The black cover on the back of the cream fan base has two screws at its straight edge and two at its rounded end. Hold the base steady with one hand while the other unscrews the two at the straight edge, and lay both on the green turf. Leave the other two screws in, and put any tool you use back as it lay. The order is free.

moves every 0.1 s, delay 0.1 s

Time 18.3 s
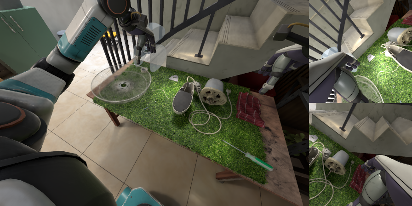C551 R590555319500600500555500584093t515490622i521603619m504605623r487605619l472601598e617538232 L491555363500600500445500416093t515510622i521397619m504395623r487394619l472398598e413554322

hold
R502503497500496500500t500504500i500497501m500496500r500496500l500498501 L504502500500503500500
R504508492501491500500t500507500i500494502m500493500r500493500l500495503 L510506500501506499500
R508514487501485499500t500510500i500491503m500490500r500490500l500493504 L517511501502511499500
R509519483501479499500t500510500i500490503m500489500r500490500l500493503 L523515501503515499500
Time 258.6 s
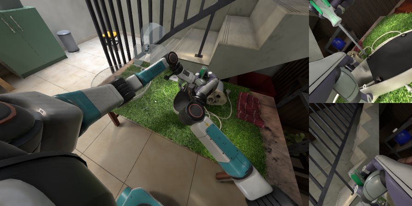C551 R554568350498499600598480502009t516533621i522560622m505555620r488556619l473556607e576594237 L552613371524597508411518542070t515493622i521404621m504411623r488413619l472412605e465575324

R497501499502525504500e459501526
R497501499501521503500e470494524
R498501500501516502500e483490522
R500501500500509501500
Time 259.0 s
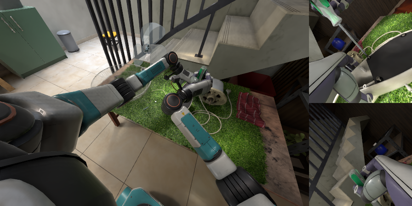C551 R554568350534496594593486466009t516533621i522560622m505555620r488556619l473556607e558593250 L552613371524597508411518542070t515493622i521404621m504411623r488413619l472412605e465575324

hold
hold
Ri498486496m500494498r501496498
R500501500500500500500
R500503500e503498501
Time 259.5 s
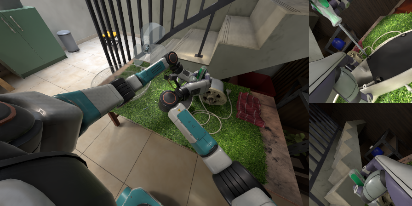C551 R554568350537496593592487463009t516533621i521560622m505555621r488556618l473556607e558592251 L552613371524597508411518542070t515493622i521404621m504411623r488413619l472412605e464575324

R501506500499499499500e508497500
R502505501498492498500e518500492
R503504501498483498500m500494497r500497499e530502482
R504504501497475497500e544500474
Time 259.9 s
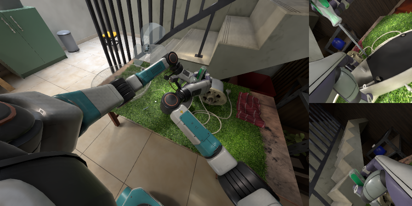C551 R554569350525496597595484474009t516533621i521560622m505555621r488556618l473556607e565592248 L552613371523597508411518542070t515493622i520404621m503411623r488413619l472412605e465575324

R504504502496469495500e552496468
R504504502496466495500e547497462
R503504502496465495500e538499459
R502504502497464494500e533496462
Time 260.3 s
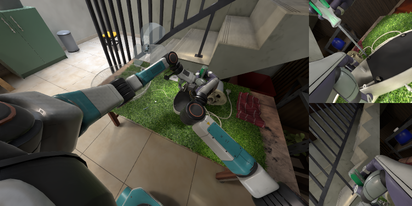C551 R553568351479500598595477521009t516533621i521560622m504555621r488556618l473556607e583591234 L552613371523597508411518542070t515493622i520404621m503411623r488413619l472412605e465575324

R502504502497465494500
R502503501497466495500
R502503501497467495500
R502504501497469495500
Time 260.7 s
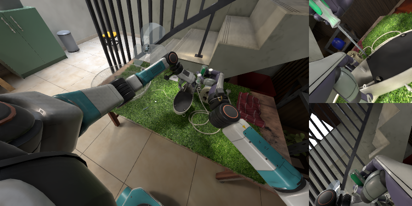C551 R553568352440506580576472559009t516533621i521560622m504554621r488555618l473556607e595585227 L552613371523597508411518542070t515493622i520404621m503411623r488413619l472412605e465575324

R502504501497471495500
R501504501497474496500
R501504502497476496500
R500504502497476496500e498491517
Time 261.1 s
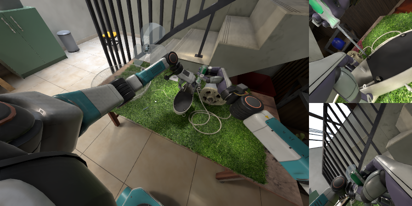C551 R552568352412513546541471586009t517533621i521560622m504554621r488555618l473556607e602574230 L552613371523597509411518542070t515493622i520404621m503411623r488413619l472412605e465575324

R500505501497477496500e495492521
R500505501498476496500e494489526
R500505501498475495500e491484533
R499505501497473495500
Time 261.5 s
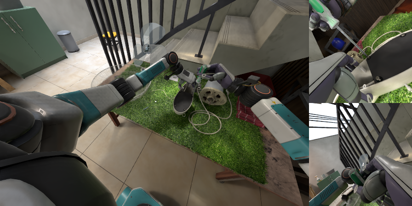C551 R552568352403518518513472595009t517533621i521560622m504554621r488555618l473556607e601571238 L552613371523597509411518542070t515493622i520404621m503411623r488413619l472412605e465575324

R499506501497472495500t498529486m500494497
R499506501498475496500
R499505500498480496500 Lt500486499i501505501
R500503498499488497500
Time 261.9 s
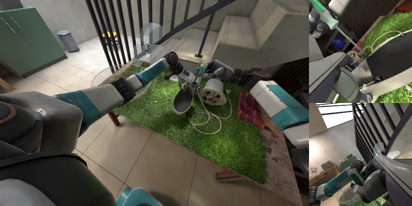C551 R551569352404524482476476594008t517534621i521560622m504554621r488555618l473556607e593561256 L552613371523597509411518542070t515493622i520404621m503411623r488413619l472412605e465575324

R500501497500496499500
R501501497500505500500
R502502497501512501500
R502502496502518503500
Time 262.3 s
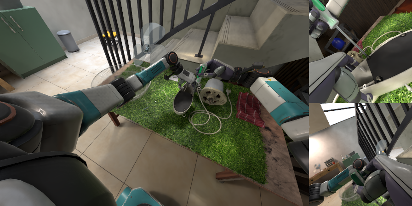C551 R551568351404524485479476595009t516533621i521560622m504554621r488555618l473556607e593560256 L552613371523597508411518542070t515493622i521404621m503411623r488413619l472412605e465575324

R502502496502522504500
R502502495502522503500
R501501495502522503500
R501501496502521503500
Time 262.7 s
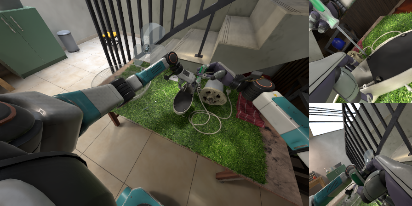C551 R551568351403520513507473596009t516534621i521560622m504554621r488555618l473556607e600567243 L552613371523597508411518542070t515493622i521404621m504411623r488413619l472412605e465575324

R501501496502519503500
R500501496502518503500 Lr499501500
R500501496502518503500
R500501496502519503500
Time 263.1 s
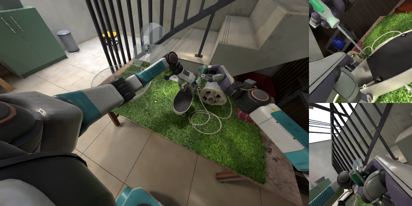C551 R552568351410515541536472589009t515534621i521560622m504554621r488556618l473556607e603573232 L552613371523597508411518542070t515493622i521404621m504411623r487413619l472412605e465575324

R500501496502520503500
R499501497502521503500
R498501497502522503500e494511495
R498501496502524503500
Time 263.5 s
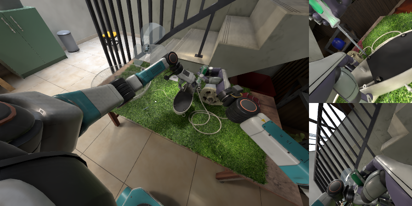C551 R553568351429509569565472571009t515534621i521560622m504554621r488556618l473556607e602577227 L552613371523597508411518542070t515493622i521404621m504411623r487413619l472412605e465575324

R498501496502526504500e481521502
R498501496502527504500e472526507
R497501496503528504500e465528511
R497501497503529504500e458528515
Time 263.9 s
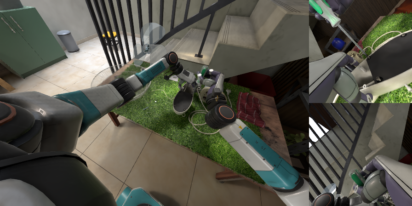C551 R553568351461503592589475538008t515534621i521560622m504554621r488556618l473556607e591587230 L552613371523597508411518542070t515493622i521404621m504411623r487413619l472412605e464575324

R497501498502529504500
R497501498502529504500
R497501498502529504500t499528486m501493496r500498499e449514525
R497501498502528504500
